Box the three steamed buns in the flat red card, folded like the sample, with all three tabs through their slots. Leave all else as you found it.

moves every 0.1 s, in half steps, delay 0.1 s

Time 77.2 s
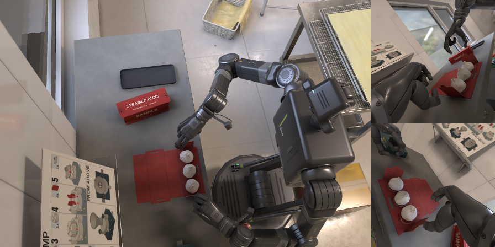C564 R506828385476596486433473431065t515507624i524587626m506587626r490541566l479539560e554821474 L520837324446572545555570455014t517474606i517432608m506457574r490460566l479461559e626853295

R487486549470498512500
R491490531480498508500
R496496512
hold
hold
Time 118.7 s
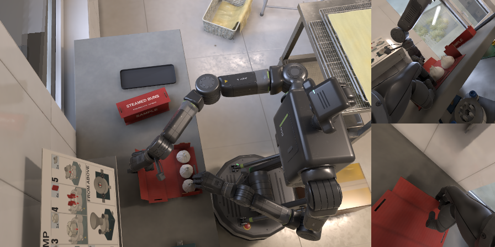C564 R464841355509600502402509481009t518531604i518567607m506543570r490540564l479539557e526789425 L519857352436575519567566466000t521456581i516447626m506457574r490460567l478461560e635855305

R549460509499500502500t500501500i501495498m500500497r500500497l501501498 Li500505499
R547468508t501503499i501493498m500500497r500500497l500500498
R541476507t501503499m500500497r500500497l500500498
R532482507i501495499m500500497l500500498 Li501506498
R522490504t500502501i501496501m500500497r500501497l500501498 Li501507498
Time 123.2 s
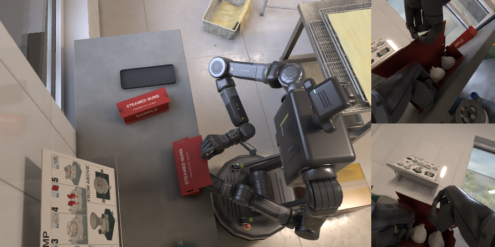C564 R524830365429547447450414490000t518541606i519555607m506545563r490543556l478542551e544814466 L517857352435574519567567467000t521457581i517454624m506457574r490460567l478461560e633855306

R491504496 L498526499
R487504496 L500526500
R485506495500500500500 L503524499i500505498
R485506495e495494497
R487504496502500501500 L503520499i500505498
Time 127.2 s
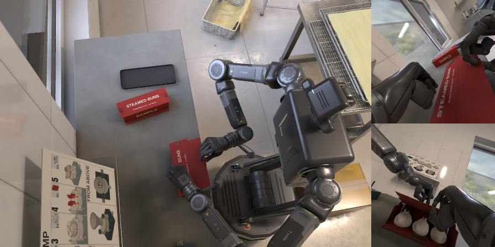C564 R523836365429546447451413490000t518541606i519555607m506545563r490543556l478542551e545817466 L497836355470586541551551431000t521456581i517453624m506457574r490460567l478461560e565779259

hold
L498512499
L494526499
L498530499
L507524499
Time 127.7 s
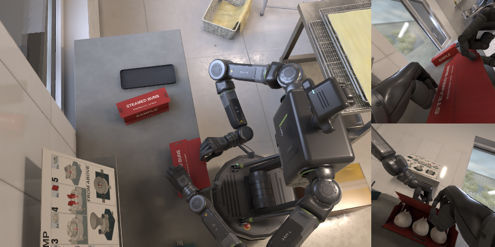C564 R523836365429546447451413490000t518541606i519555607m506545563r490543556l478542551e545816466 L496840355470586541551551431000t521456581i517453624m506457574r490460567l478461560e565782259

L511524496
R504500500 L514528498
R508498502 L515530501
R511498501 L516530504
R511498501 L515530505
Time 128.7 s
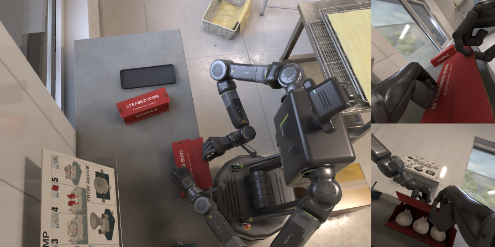C564 R525836366429546447451413490000t518541605i519554607m506545563r490543556l478542551e546817466 L500842354468585543550553431000t521456581i516447626m506457574r490460567l478461560e568787257

hold
R500500500
R503502499 L504530504i502513496
R504504500 L506532505i502513495
R504508500 L506530505
R502512501e497502496 L505530503
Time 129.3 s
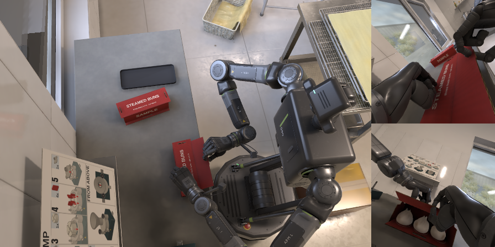C564 R526836366429546447451413490000t518541605i519554607m506545563r490543556l478542551e546818466 L501842355468585543549553431000t521456581i517449625m506457574r490460567l478461560e569788257

R498516499
R498512499 L505532498
hold
hold
hold
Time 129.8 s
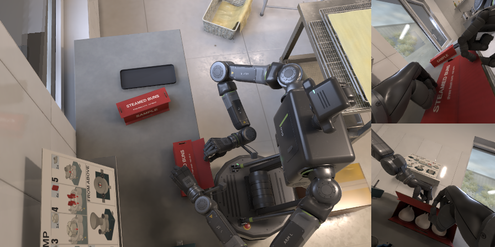C564 R527839366429546447451413490000t518541605i519554607m506545563r490543556l478542551e546819465 L501842355468585543549553431000t521456581i517451625m506457574r490460567l478461560e568788257

Li502510496
hold
R496502500 L503530499
R494502499
L503530499
Li501510496
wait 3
R496502498t502508495i502493496
Rt500501500i500499500 Li501509496
R498502499t500499500i500501500
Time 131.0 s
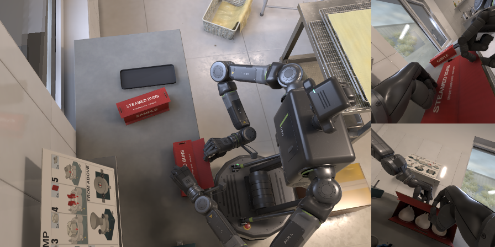C564 R527839366429546447451413490000t518541605i519554607m506545563r490543556l478542551e546819465 L501842355468585543549553431000t521456581i517451625m506457574r490460567l478461560e568787257

R503500499 Li501508497
R513498502t500499500 Li501507497
R522494504t500501499 L502528496
R524486505505504498500t500495499i499506500m500500501r500500501l500500501 L502524496i501507497
R517474502512508495500t500496500i499503501m500499504r500499502l500499502e496502487 L501520498i501506497
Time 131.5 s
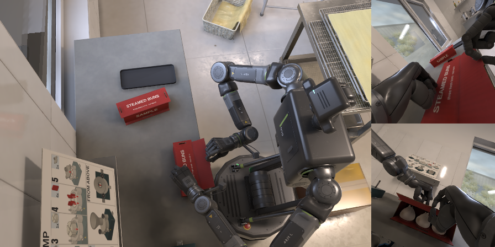C564 R530839366429546447451413490000t518539606i519555607m506545563r490543556l478542551e547820466 L501842355469585543549553431000t521456581i517451625m506457574r490460567l478461560e568787257

R504458496518514491500t500491501i499508501m500499505l501498504e483498471 L499516497497498496500
R493446492523520489500t500496501i499503501m500499507r500498506l500500503 L500512496i500505498
R489444490528522489500t500492501i499508500m500500506l501499504e484510447 L500508496
R489448490528520489500t500498500i500502500m500500506r500499503l501499504e494520445 L500504496i500504498
R478470491520514492500t499493501i499507500m500500502r500500502e505522467 L499502497i500503499
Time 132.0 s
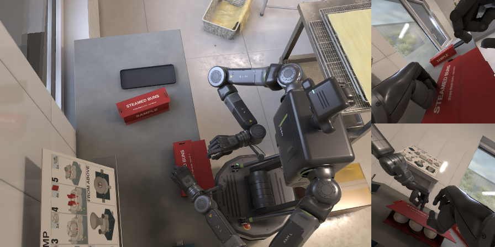C564 R530829366427559466443420483008t518531606i518563608m506544570r490540562l478541555e544821458 L501841355469585542550552431000t521456581i517453624m506457574r490460567l478461560e568786257

R466492492509508496500t499491501i499510500m500500502r500500502l500499502e511518492
R473502496t498485504i498515504e509510504 Li500502499
Rt497485510i498517512r500500502l500500501 Li500501499
Rt499485515i499515517m500500501r500500502
Rt502489513i500509512 Li500501499
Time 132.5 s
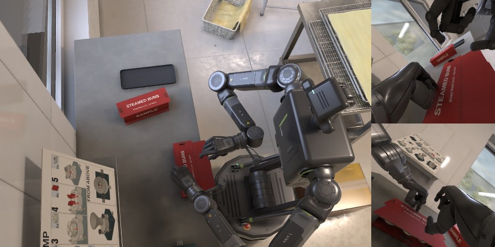C564 R525826365427565476438424480032t516515611i515581613m506544574r490540565l478539559e545825454 L500841355469586542551552431000t521457581i518455624m506457574r490460567l478461560e568785258

Rt501494507
Rt501499502i500500501 Li500500499
R504508502t501499500
R509524500t501499500 Li499499500
R510536498t499498500
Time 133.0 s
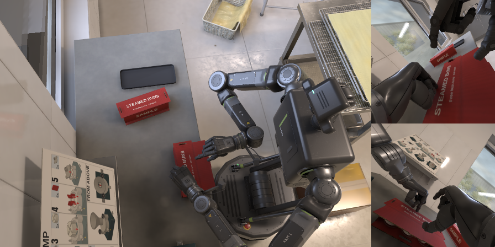C564 R525826365427564476439424480047t517505624i515590625m506544574r490540566l478539559e546825454 L500841355469586542551552431000t521457581i518455624m506457574r490460567l478461560e568785258

R505542498t498499500 Li499498500
R498544499e510508507 L503506499i499498500
R488544496 Li499497500
R478538496 L503508499i499497500
R469532496t499500501 Li499496501
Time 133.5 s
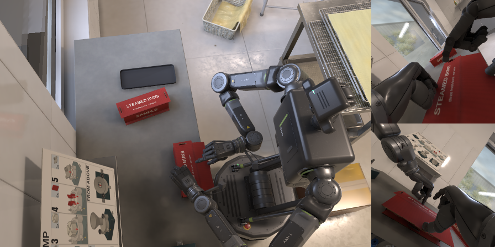C564 R526837364427564476439423481048t516504624i515590626m506544574r490540566l478539559e549828455 L501841355469586542551552431000t521457581i517454624m506457574r490460567l478461560e568785257

R465524494 L502510501i498495501
R465516494 L502510501i498495501
R467508495t499503500e489488499 L502510501i498494501
R470502496t499504500
R479498498t499505500 L501510503i498495501
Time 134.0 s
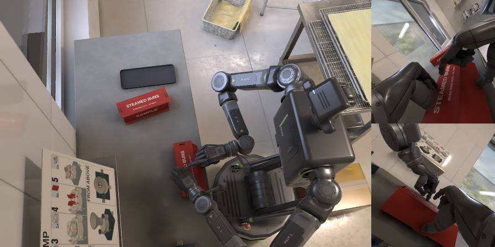C564 R518843362428565476438424480052t515500624i515590626m506544574r490540566l478539559e548827456 L501841354469586542551552431000t521456581i517451625m506457574r490460567l478461560e568786257

Rt500507500
R495496502
Rt500508501
hold
Rt500508501
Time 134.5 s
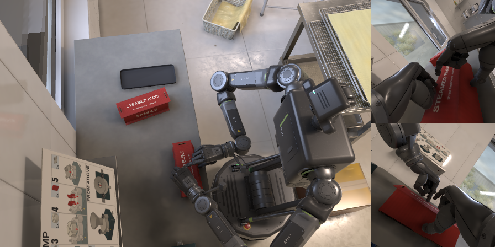C564 R515843362428565476438424480051t515501624i515590626m506544574r490540566l478539559e547826456 L501842354469585542551552431000t521456581i517449625m506457574r490460567l478461560e568786257

hold
Rt500508500
hold
R496496500
R491494500
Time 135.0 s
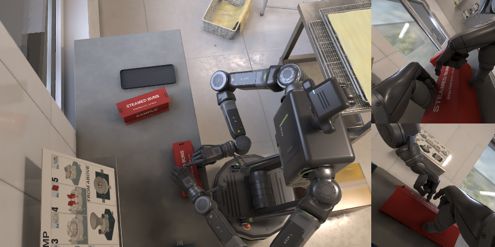C564 R515843362428565476438424480048t515504624i515590626m506544574r490540566l478539559e547826456 L501842354469585542551552431000t521456581i517449625m506457574r490460567l478461560e568786257

R487496498t501506500
R489500499
R492508498 Li499498500
R496514500
R497516501t501504501
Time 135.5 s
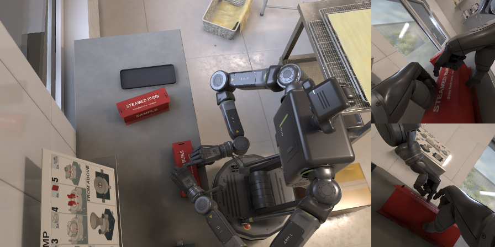C564 R513844362428565476438424480047t515505624i515590626m506544574r490540566l478539559e547826456 L501842354469585542551552431000t521456581i517449625m506457574r490460567l478461560e568786257

R499518502t501502501 Li499498500
R497518501
R497512501t500501500
Rt500499500
Li499498500
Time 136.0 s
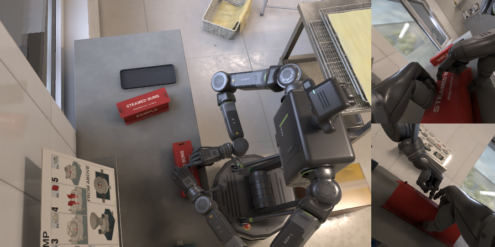C564 R514847362427564476439424480045t516507625i515590626m506544574r490540566l478539559e549828456 L501842354469585542551552431000t521456581i517449625m506457574r490460567l478461560e568786257

Rt500499500m500499501 Li499498500
Rt500499500 Li499498500
R499506502
Rt499499500m500498501
R501510503t499498500
R504512502t499498499
Rm500498501e498498499
hold
Rt500498500 Li499499500
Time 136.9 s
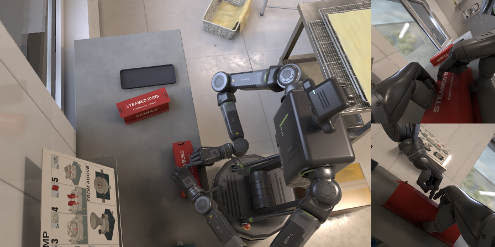C564 R514847362427564476439423481048t515504624i515590626m506544574r490540566l478539559e548828456 L501842354469585542551552431000t521456581i517449625m506457574r490460567l478461560e568786257

hold
hold
R504500502
R509492504 L501506503
R520482510 L499494502
R529472519m500500499 L500476500
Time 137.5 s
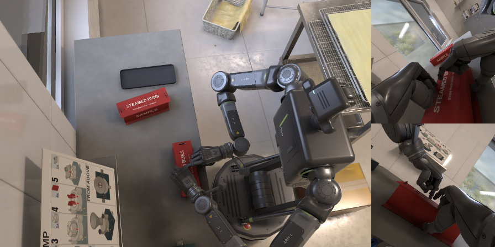C564 R515846362428565476438424480048t515503624i515590626m506542575r490540566l478539559e548827456 L501841354469586542551552431000t521456581i517450625m506457574r490460567l478461560e568786257

R532466534500496500500t500501500m500501499 L509450487
R525462548500490500500e504468560 L521432466500498500500i500499500
R503460566499482502500m500501500e506436597 L540440446504490506500
R483458579499474502500e516408624 L553460435510482512500
R478460576500474500500 L558480433512480512500i500498501
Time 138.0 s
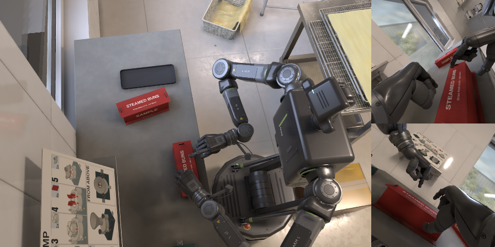C564 R519838374430564470441423475048t515503624i515590626m506543574r490540566l478539559e550821468 L506829346465584542553554434000t521456581i517454624m506457574r490460567l478461560e575777252

R478464567500476500500 L554488437512480512500i500498501
R480468559500480500500 L548490444512480512500e609550469
R480472553500482500500 L542494447510480512500e597536481
R483476547500484500500 L538494454511482510500e587526487
R482478545500484500500 L534496459509484509500e578518492
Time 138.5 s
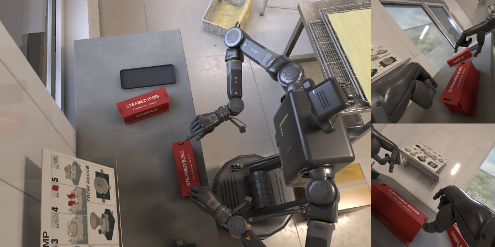C564 R514829389437564457447423464048t515504624i515590626m506543574r490540566l478539559e560799494 L518826331449575542556566450000t521456581i518452625m506457574r490460567l478461560e603790241

R483478543500484500500 L534496459509484509500e570502494
R482476545500484500500 L535496457509484509500e566482493
R483478543498486499500 L533496461509486509500
R490488529500490500500 L521496477505492507500
R497496510500496500500
